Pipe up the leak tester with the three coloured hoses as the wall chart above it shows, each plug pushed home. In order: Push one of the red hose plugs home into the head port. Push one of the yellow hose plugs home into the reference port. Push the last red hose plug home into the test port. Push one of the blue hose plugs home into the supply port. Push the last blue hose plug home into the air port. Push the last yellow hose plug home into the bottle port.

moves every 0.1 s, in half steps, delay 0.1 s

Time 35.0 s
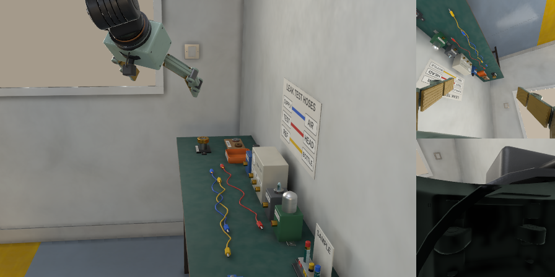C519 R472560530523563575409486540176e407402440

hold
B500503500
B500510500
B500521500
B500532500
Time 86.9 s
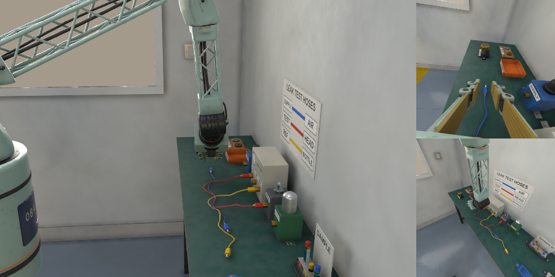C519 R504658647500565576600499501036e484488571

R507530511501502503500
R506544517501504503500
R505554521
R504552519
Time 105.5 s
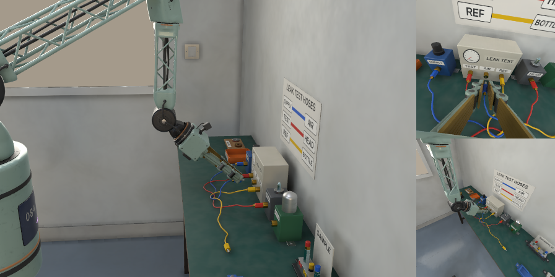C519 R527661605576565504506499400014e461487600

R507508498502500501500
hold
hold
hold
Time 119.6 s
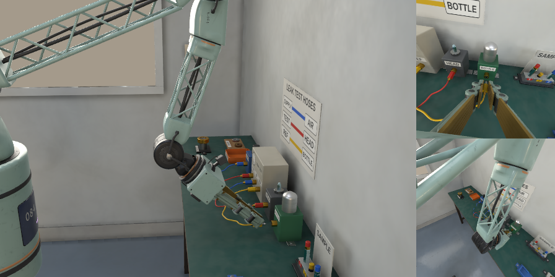C519 R536662530575566507509500400014e501492531

R513498501
R513500501
R511500500
R511500500
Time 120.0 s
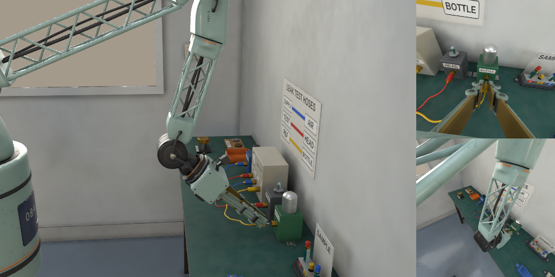C519 R539662531574566507509500400014e501491531

R513500501
R512500502
R513500501
R513500499500500500500
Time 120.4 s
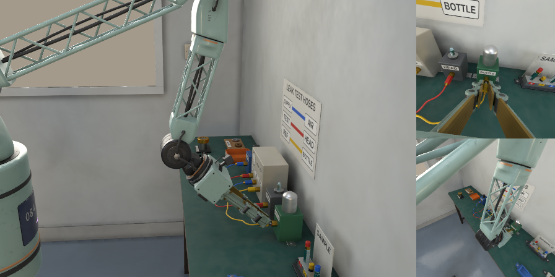C519 R541662531574567507509500400014e501490530

R517500500
R519500501
R521500502
R525500501
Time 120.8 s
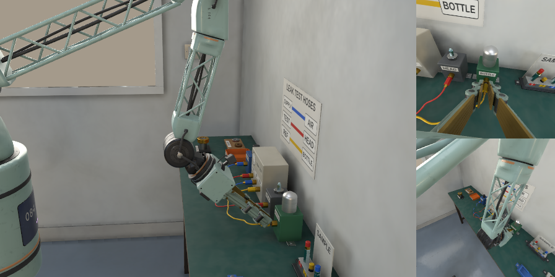C519 R542662531573568507509500400014e500489529

R528500500
R532502501
R536502501
R538502502
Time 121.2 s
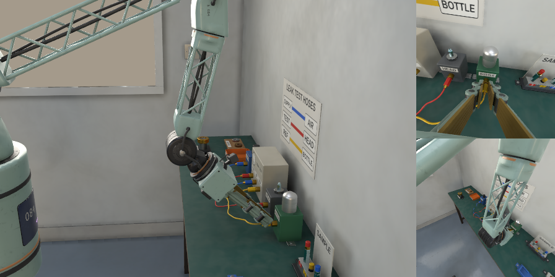C519 R543662531572569507510500400014e500487529

R538500502
R542500503
R502502501500500500500
hold
